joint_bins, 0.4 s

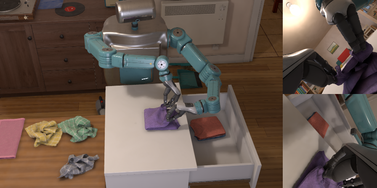R joints 116 -13 -93 67 83 -72 -1, 518 146 275, 32 -38 -87, 27 91 -30, 0, tips 14 38 125, 21 49 125, 6 49 125. L joints 78 35 -52 56 138 -73 -84, 620 147 275, 14 -68 -72, 2 73 -68, 0, tips 15 -37 125, 22 -51 126, 6 -50 126. Torso joints 241. Base. Camera 1986 -29 1600, -76 2 -65, 5 100 -2

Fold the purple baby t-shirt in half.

123 121 126 121 124 128 129 0 128 128 128 128 128 128 128 128 128 125 124 131 113 133 117 118 1 128 128 128 128 128 128 128 128 128 129 128 128 128
